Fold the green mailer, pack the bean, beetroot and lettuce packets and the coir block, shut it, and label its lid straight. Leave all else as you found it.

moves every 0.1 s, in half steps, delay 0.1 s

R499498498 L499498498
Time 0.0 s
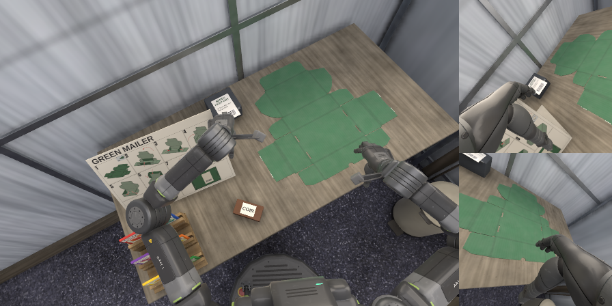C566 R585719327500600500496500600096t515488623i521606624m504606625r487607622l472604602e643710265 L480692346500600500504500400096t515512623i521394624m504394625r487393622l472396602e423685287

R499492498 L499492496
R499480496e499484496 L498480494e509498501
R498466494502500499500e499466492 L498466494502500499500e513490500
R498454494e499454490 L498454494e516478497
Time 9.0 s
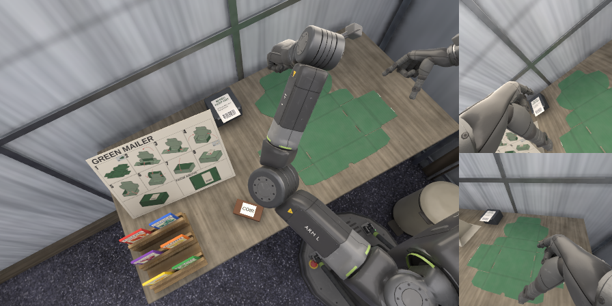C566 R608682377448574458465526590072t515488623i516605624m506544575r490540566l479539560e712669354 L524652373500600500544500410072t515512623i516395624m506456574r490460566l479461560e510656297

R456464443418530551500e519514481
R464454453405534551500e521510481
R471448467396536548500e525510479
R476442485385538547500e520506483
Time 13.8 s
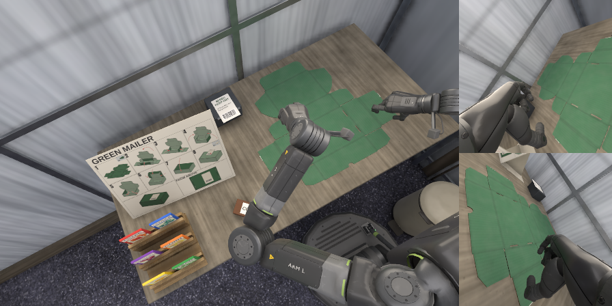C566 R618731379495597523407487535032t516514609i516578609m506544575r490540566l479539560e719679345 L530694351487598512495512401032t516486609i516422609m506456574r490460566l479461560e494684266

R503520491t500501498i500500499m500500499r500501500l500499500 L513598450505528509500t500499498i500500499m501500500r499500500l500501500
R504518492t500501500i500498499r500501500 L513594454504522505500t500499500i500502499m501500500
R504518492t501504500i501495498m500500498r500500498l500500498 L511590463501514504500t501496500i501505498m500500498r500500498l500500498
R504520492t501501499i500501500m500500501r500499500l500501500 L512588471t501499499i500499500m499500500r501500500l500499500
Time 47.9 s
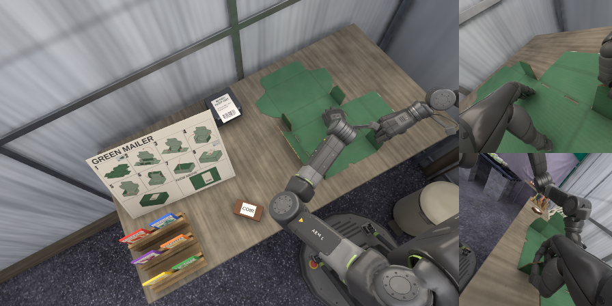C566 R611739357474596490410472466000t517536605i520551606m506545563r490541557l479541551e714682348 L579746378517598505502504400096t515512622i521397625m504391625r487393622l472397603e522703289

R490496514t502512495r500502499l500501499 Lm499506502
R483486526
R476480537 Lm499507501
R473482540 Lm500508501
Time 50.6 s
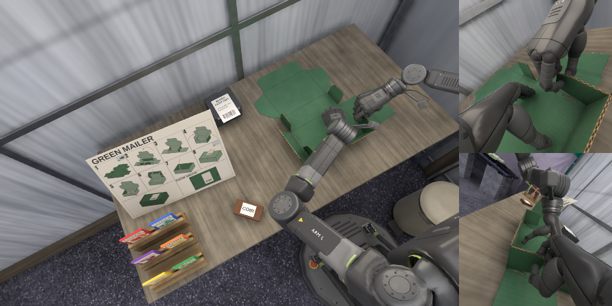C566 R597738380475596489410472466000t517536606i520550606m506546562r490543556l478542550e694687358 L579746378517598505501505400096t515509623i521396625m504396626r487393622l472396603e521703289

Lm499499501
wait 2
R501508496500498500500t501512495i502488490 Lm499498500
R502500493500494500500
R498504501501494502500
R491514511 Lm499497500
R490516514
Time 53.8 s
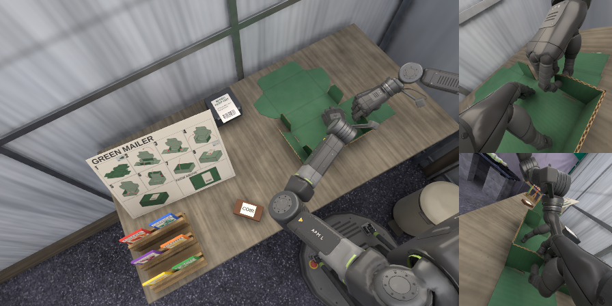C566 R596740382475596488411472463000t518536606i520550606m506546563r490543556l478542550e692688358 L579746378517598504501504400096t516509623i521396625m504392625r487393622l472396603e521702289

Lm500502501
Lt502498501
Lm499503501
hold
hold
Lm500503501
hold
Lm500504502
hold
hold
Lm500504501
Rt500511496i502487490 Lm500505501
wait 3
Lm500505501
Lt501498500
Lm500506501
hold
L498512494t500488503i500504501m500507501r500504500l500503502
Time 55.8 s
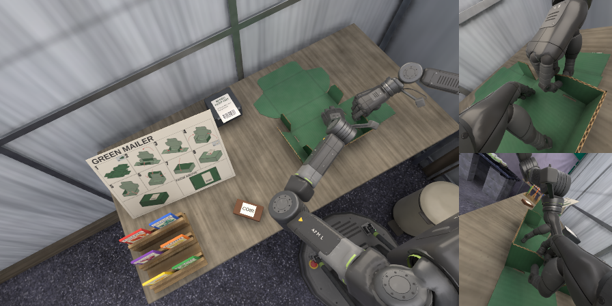C566 R596740382475596488411472463000t518536606i520550606m506546563r490543556l478542550e692688358 L578746378517598504502504400096t516510623i521396625m504392625r487393622l472396603e522702289

L495494497496496499500t499484502i500510500m500511500r500509500l500508504
L494474500494492502500t499482502i500511501m500514501r500512500l500510505
L494458500489486504500i500508499m500513500r500512500l500510504
L494450494483484505500t500498499i500508499m500512500r500512500l500505502
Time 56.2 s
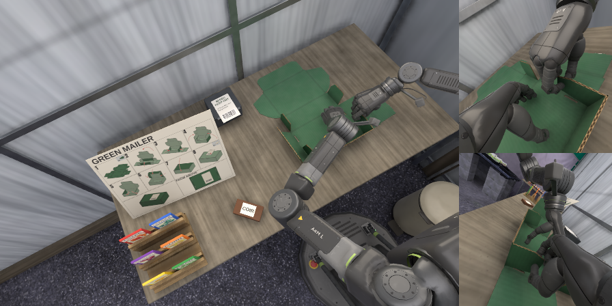C566 R596740382475596488411472463000t518536606i520550606m506546563r490543556l478542550e692688358 L577742378516599500507499400071t515493625i521408626m504405625r487406622l472407608e522700292

L496450489477482507500t500499500i500502500m500506500r500505500l500503501
L495452485473480509500t500499500i500504500m500505500r500505500l500503501
L495452485473478509500t500494500i500504500e519456540
L498456480476480510500t500501500i500499500m500501500r500501500l500501500
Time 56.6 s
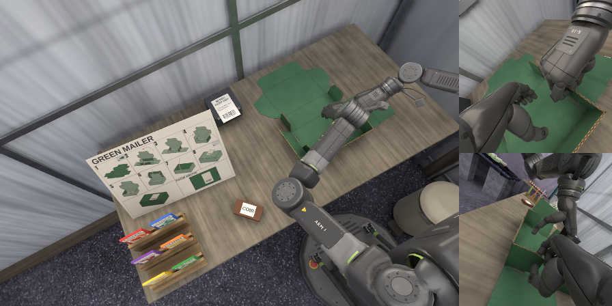C566 R596740382475596488411472463000t518536606i520550606m506546563r490543556l478542550e692688358 L577733376512598487520484403064t515492625i521412626m504413625r487413622l472411609e524695297

L507462464480484509500t500501500i500502500m500502500r500501500l500501500
L521472447485490507500t500502500
L534482428
L537490425499498503500e489502493
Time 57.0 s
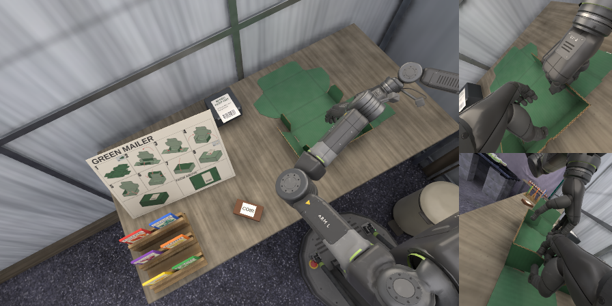C566 R596740382475596488411472463000t518536606i520550606m506546563r490543556l478542550e692688358 L581726365509597476531474408061t515491625i521415626m504415625r487414622l472413609e527690301

L522496451e490496495
L505498484500500500500e496496499
hold
Ri503487489
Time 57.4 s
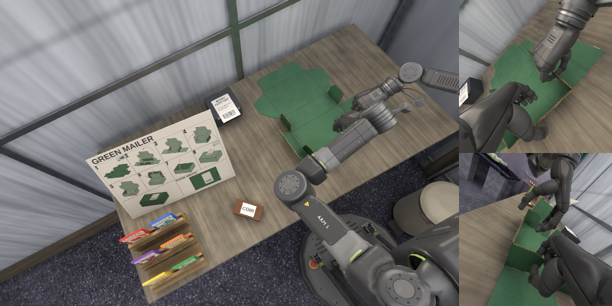C566 R596740382475596488411472463000t518536606i520550606m506546563r490543556l478542550e692688358 L583726359508597476531475409061t515491625i520415626m504415625r487414622l472413609e525690301

hold
hold
L501524496509500501500
L500550494516500505500
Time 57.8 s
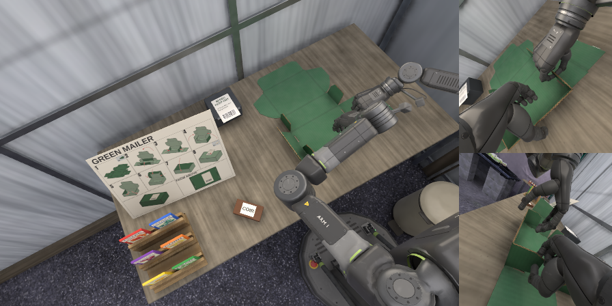C566 R596740382475596488411472463000t518535606i520551606m506545562r490543556l478542550e692688358 L584727359508597478531477408061t515491625i520415626m504415625r487414622l472413609e525691300

L498560494519500507500
L496556499518500505500
L497552503516500505500
L494546506512500505500
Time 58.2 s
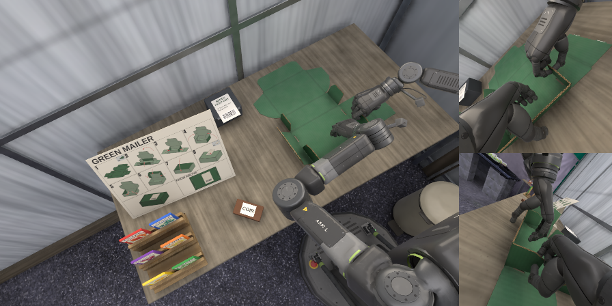C566 R596740382475596488411472463000t518535606i520550606m506545562r490543556l478542550e692688358 L583738359504599489532488406061t515491625i520415626m504415625r487414622l472413609e524696296

L494538506507500502500
L494530506e501506496
R498508501 L494516508491500497500
R497510503 L494506506479500492500
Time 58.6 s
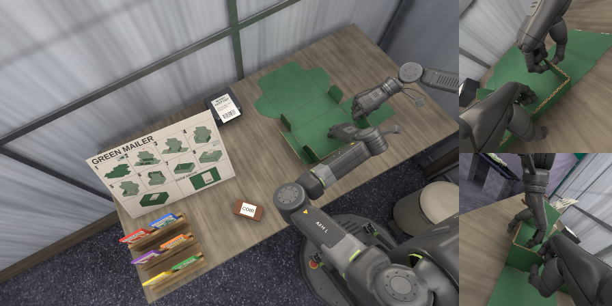C566 R596740382475596488411472463000t518535606i520550606m506545562r490543556l478542550e692688358 L582745361503600493532493406059t515491625i520418625m504416625r487414622l472413609e524699294

R495512504 L494504506470500491500i501497500
R495514504 L494504508465500490500t500499500i501496500
R497514505 L492504509463500489500t500498500
R499512503 L492504509465500488500i501495501m499498501
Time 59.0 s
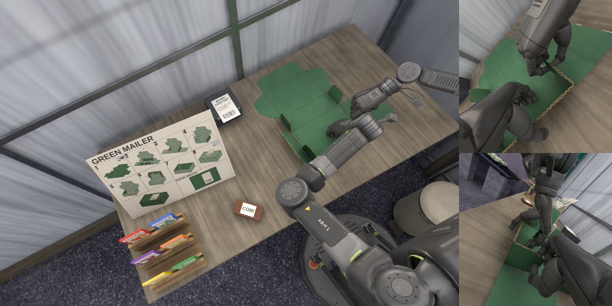C566 R595741383475596488411472463000t518535607i520550606m506545562r490543556l478542550e690689359 L582744362509596475531474409062t515494624i520418625m504417625r487414622l472413609e526697297

L495506504474500491500t499495500i501494501m499497501
L496508499t499493500i501493501
R500504494 Lt499492501
Lt499492501i502492501m499497501
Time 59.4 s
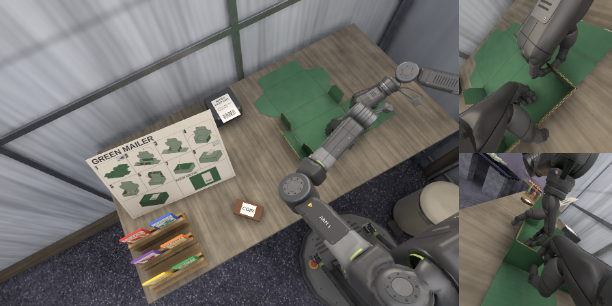C566 R595742384475596488411472463000t518535607i520550606m506546562r490543556l478542550e689689359 L582743363513593465529463412062t516495624i520418625m504416625r487414622l472413609e529695300

L497510497t499491501m499496501
Rt499506497i501493495m500500501 Li502491500
Rt500500499i500500501 Lt499491500
Rt500499500i500501500 Li502491499m500497500
Rt501498500i499502500 Lt499492500i502490500
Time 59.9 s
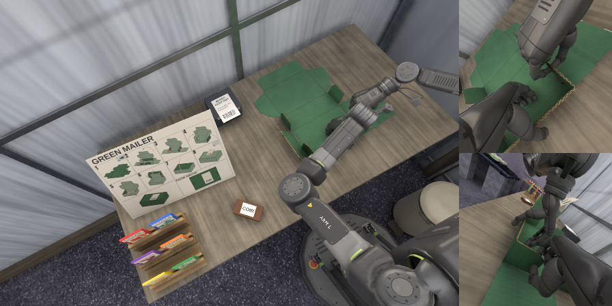C566 R595742384475596488411472463000t518534607i521550606m506546562r490543556l478542550e689689359 L582743363513593465530463412061t515493624i521418626m504416625r487414622l472413609e529695300

Rt500498500i499503499 Lt499494500
Rt500497500 Lt499496500i502489500m500496501
Rt499493500i498511501m500500502r500498504l500499503 Lt499498500i501488500
Rt499489499i498516501m500498505r500499504 Li501488499
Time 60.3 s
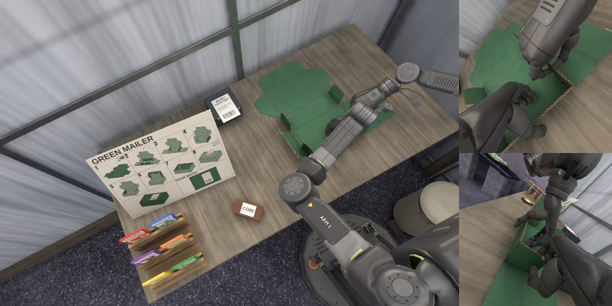C566 R595742383474596488411472463002t518532607i519553606m506546562r490543556l478542550e690689358 L581743363513592464529462412055t515487624i521418626m504415625r487414622l472413609e529695300

Rt497487500i498517501m500498511r500498507l501498506 Lt499500500i501487499
Rt497487506i497519504m500496511l500499503 Lt500501500
Rt498485513i498519513m500499512r500500504 Lm500496501
Rt499482516i498520517m500500510r500500502l501499503 Lt501503500i501486499
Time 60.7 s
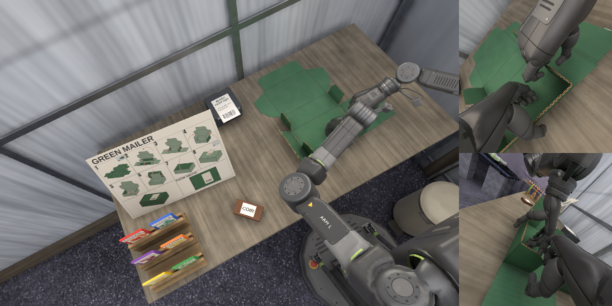C566 R595741384474596489412472463028t515516611i516576610m506543572r490541563l478540556e690689359 L581743363513592464529461413055t514487624i521418625m504416625r487414622l472413609e529695300

Rt501480511i500515513m500502508r500500502 Lt501504500i501485499
Rt502481504i500512506m500501505
Rt500488499i500513499m500500504r500500502l500500502 Li501485499
Rt499493499i500510498
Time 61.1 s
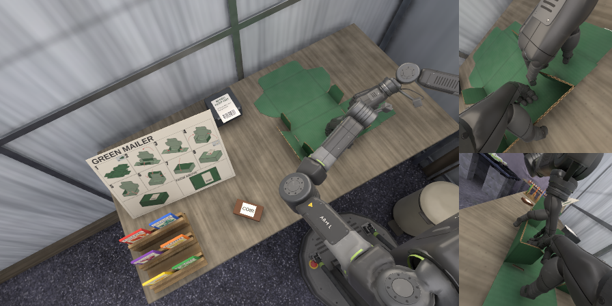C566 R595742383474596488411472463060t516494624i515596626m506544580r490541565l479539559e690689358 L582743363513592464529461413060t515491624i521417625m504415625r487414622l472413609e529695300

Rm500499497 Li501485499
Rm500500493 Lt500499500i501484499
Rm500501494
Ri500503499m500500496 Lt500498500
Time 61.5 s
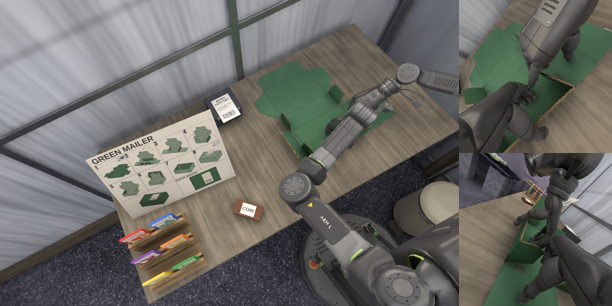C566 R596742383474596488411472463071t515487623i515603624m506543578r490541566l479539560e690689358 L582743363513592464529462412061t515492624i521417625m504415625r487414622l472413609e529695300

Ri500504499m500500497 Li501484499
hold
Ri501505498 Li500483499
Rm500499499
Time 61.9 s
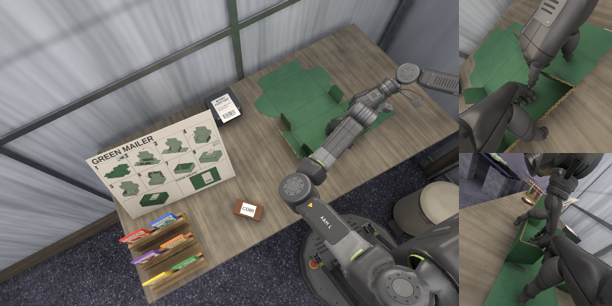C566 R595742383474596488411472463071t515487623i515603624m506544574r490541566l479539560e690689358 L582743363513592464529462412062t515492624i521416625m504415625r487414622l472413609e529695300

Rm500499500 Lt499497500m500497501
Ri500506498
Ri500507497
Li501483498m501498501
hold
Ri499507497m500500501
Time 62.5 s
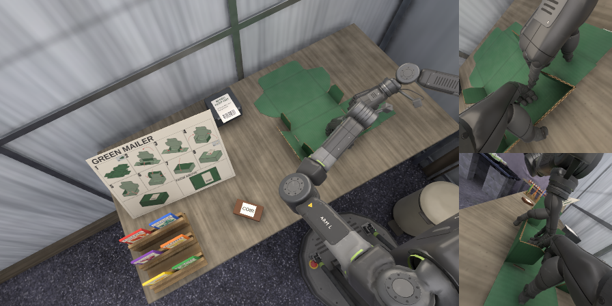C566 R596742383474596488411472463071t515487623i516604624m506543573r490541566l479539560e690689358 L582742363513592464529462412061t515492624i521416626m504414626r487414622l472413609e529695300

Ri499508497 Lm501499501
hold
Ri500508497 Lt500497501i501483498
Li501483498
hold
Ri500507497 Lm500499500
Lt500496500
hold
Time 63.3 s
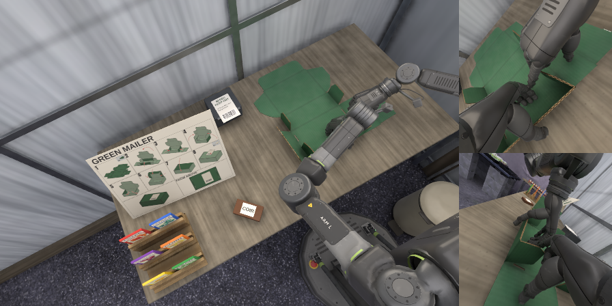C566 R596742383475596488411472463072t515487623i515606624m506544575r490541566l479539560e690689358 L582742363513592464530462412062t515492625i521415625m504415626r487414622l472413609e529695300

R496484499
R496456499
R500432506498502501500
R505424517494504502500i500509496 Li501485498
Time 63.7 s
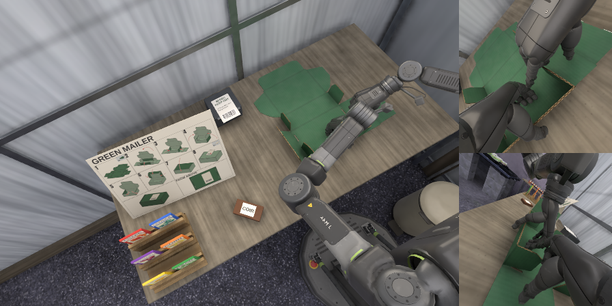C566 R596737383475596488411472463071t515487623i515604624m506543574r490541566l479539560e690688359 L582742363514593465530462412061t515490625i521414625m504414626r487414622l472413609e529695300

R507438523489508504500 Lt500498499m500500499
R503462524478516505500e503488503
R502486518472520505500i500501500 Lm500501500
R500494519470522505500i500498501 Lt499499500i501486499
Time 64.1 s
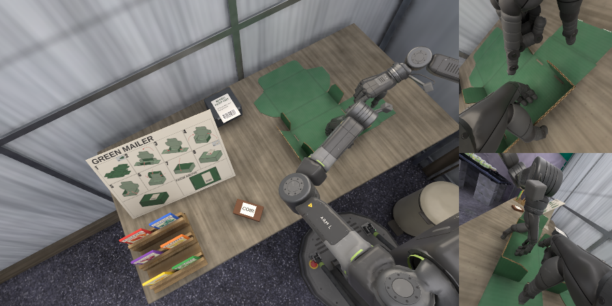C566 R597726387471594480410466474074t515487623i515609622m506543574r490541566l479539560e692684360 L582742363513592464529462412060t515490624i521414625m504414625r487414622l472413609e529695300

R497496516471522507500i500497501 Li501486499
R495496516469522508500 Li501487499
R497498516468522506500 Lt499499500
R497498516470522505500
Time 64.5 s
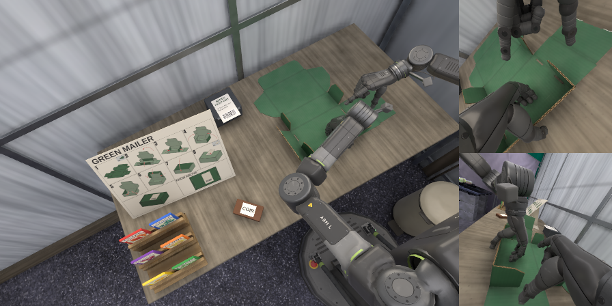C566 R596725390462586465409459497072t515487623i515606623m506543574r490541566l479539560e692686359 L582742363513592464529462412061t515490624i521414625m504415625r487414622l472413609e529695300

R496498514470522505500 Lt500500501
R496498514468522506500
R496496514468522506500 Li502488500
R498498513471522507500
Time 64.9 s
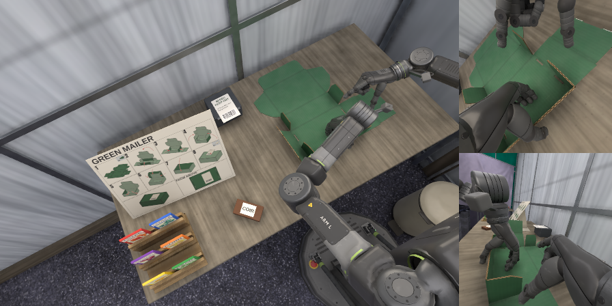C566 R596725393452575454412457521072t515487623i515606623m506543574r490541566l479539560e692689358 L582742363513592464529462412062t515492625i521414625m504415625r487414622l472413609e529695300

R498498513471522507500
R499498515470524505500e506524486 Lt500497500
R496498514470522505500e503528484
R495498512470522505500e505530482
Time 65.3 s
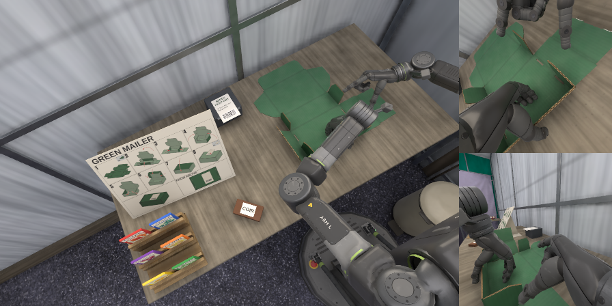C566 R595723395441562448419460544072t515487623i515606623m506543574r490541566l479539560e693693355 L582742363513593464529462412062t515492625i521415626m504415625r487414622l472413609e529695300

R497498511468522506500e505530482
R497498511469522508500e507526481
R495498512471522507500e507522483 Lt500497499i501489499
R495498512470522505500e507522483
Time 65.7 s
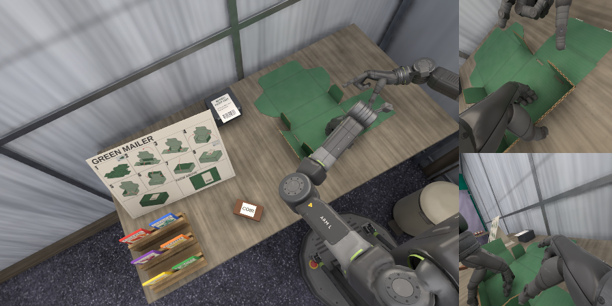C566 R594723398430546445430469564072t515487623i515606623m506543574r490541566l479539560e694699352 L582742363513593464530462412061t515491625i521415626m504415625r487414622l472413609e529695300

R497498511470522505500e509520482
R497498509470522505500e509518482
R495498510470522505500e507518483
R495502512470522505500e506516486 Lt499499501
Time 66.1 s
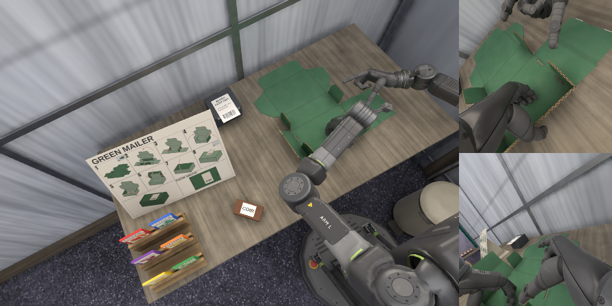C566 R594722400420532449442482580072t515487623i515606623m506543574r490541566l479539560e696703348 L582742363513593464529462412060t515490624i521415625m504415625r487414622l472413609e529695300

R492516520475518500500 Lt499500501
R485536532480512490500
R475556546486508481500
R471570553490504476500
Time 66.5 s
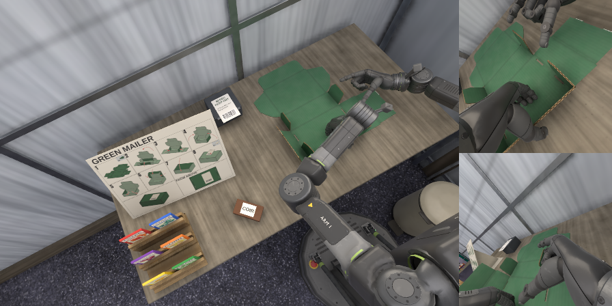C566 R591727406415526454452498587072t515487623i515606623m506543574r490541566l479539560e694705348 L582742363513593464530462412062t515492625i521414625m504415625r487414622l472413609e529695300

R466572544492500475500 Lt500498500i501490500
R462562525493500479500
R458546499498500486500
R454530475
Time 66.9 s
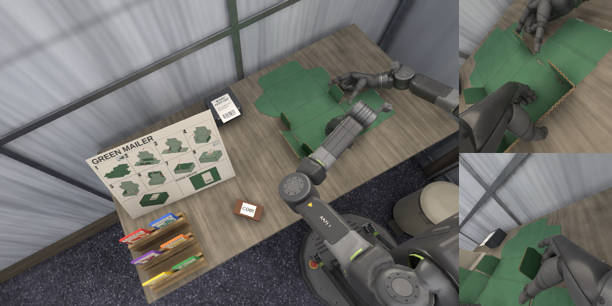C566 R583741413420536453453510588072t515487623i515606623m506543574r490541566l479539560e677704353 L581742363513593464529462412061t515492624i521415626m504415625r487414622l472413609e529695300

R465520463
R482518464497500499500 Lt500498500
R501508470490500503500e523504493
R508488472483500512500
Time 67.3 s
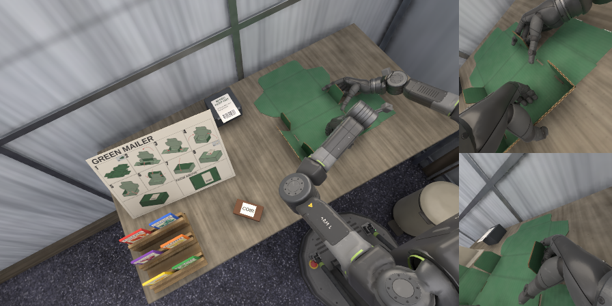C566 R579742408420538453453510588073t515487623i516609622m506543574r490541566l480539560e679704353 L582742363513593465529462412061t515491624i521415626m504415625r487414622l472413609e529695300

R511474469478502517500i500496501 Lt500498500
R512464467479504519500i499493503
R516462464479504519500i498490504
R517466461480502517500i498489504
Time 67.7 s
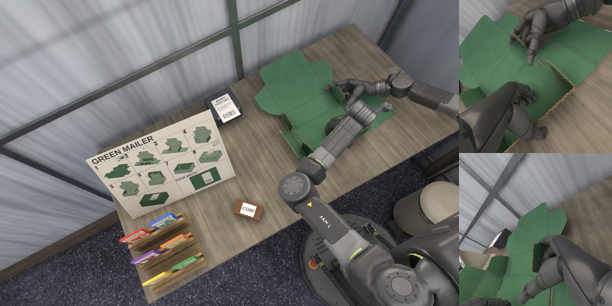C566 R581736404416523451454516587076t515487623i517613621m506543574r490541566l479539560e684705351 L581743364513592464529462412060t515492624i521417626m504415625r487414622l472413609e529695300

R518472458485502511500i498487504 Lt500497500i501487499
R520478456487502504500i498488504
R520482456489500499500i497490503
R521488453489500499500i497491502
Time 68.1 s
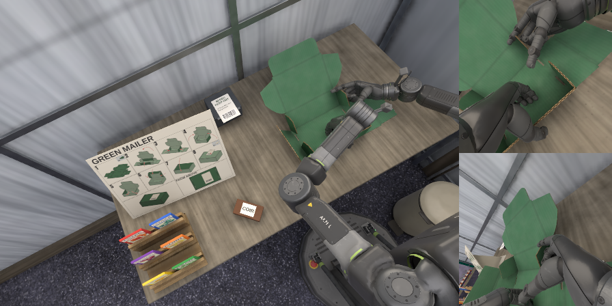C566 R585729397414513451454521586072t515487623i517607623m506543574r490541566l479539560e692705348 L582743363513592464529462412060t515491624i521417626m504415625r487414622l472413609e529695300

R521494453489500497500 Li501486498
R521498455489500497500i496494501e543480490
R520502458489500497500
R518508458489500497500i496496501 Lt501498500i500487499
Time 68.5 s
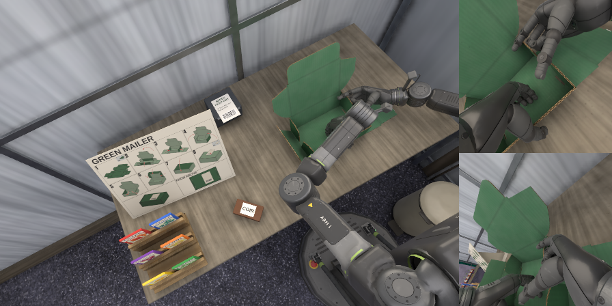C566 R589727389414511451455527585069t515487623i516601625m506543574r490541566l479539560e701702346 L582743363513592464529462412060t515491624i522416625m504416625r487414622l472413609e529695300

R514514466496496501500i497496500
R513518481511490509500i497496500 Li500487500
R508520491523488514500
R505522496526492517500
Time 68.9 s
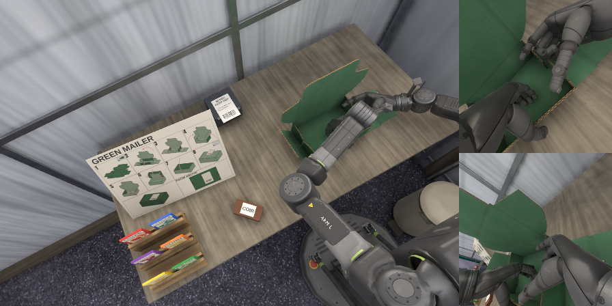C566 R592730384416510447449519584067t515488623i515596626m506543574r490541566l479539560e704706341 L582742363513592464529462412060t515491624i521415625m504415625r487414622l472413609e529695300

R503520497521498512500i498499500
Lt500499501
R501508497501500502500
hold
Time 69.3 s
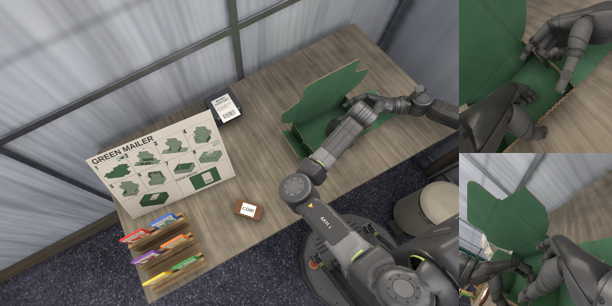C566 R592732384416511447448507585066t516488623i515596626m506543574r490541566l479539560e701711337 L582742363513592464529462412061t515491625i521415625m504415625r487414622l472413609e529695300

Ri498498501
hold
R499508498499500498500
R499512498505500503500 Lt500497500
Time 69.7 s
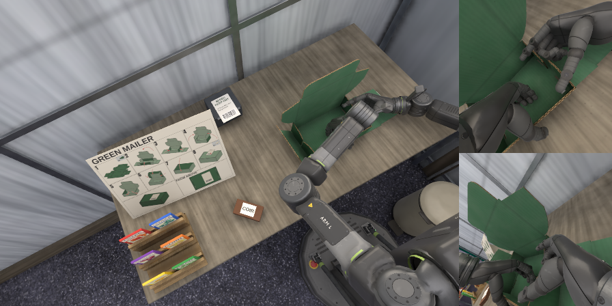C566 R592732384416510447448507585066t516488623i515596626m506543574r490541566l479539560e701712337 L582742363513592464529462412062t515492625i521415625m504415625r487414622l472413609e529695300

R497516497511500507500t498499499i498499499
R496516493508500506500t496499499i498501499
R493514492t492499499i498502499
R494514494502500499500t489499499i498503499
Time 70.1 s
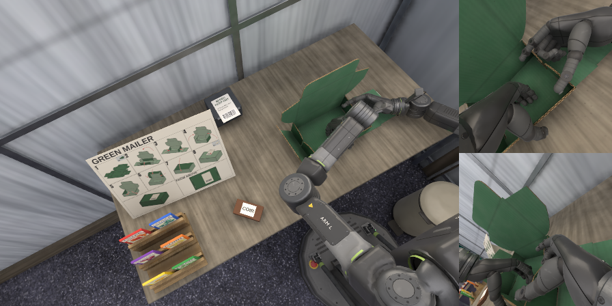C566 R592732383415510448447500585065t523489623i515596626m506543574r490541566l479539560e699714335 L582742363513592464529462412062t515492625i521415625m504415625r487414622l472413609e529695300

Rt488499499
Rt486500499 Lt501497499
Rt485501499
R501514497t485501499 Li500488500
Rt484502499
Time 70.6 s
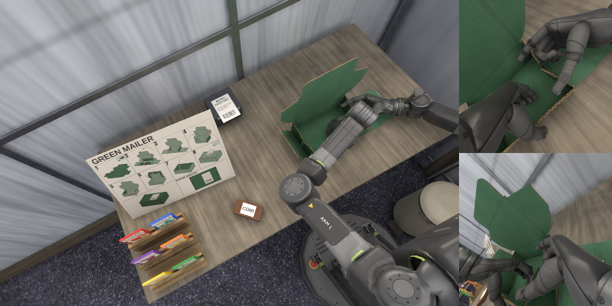C566 R591732383415510448447500585065t521490623i515598625m506543574r490541566l479539560e699714335 L582742363513592464529462412060t515490624i521415625m504415625r487414622l472413609e529695300

Rt484503499i499499500
Rt484503499 Li500488499
Rt483503499i499498501
Rt482502498 Lt500500501
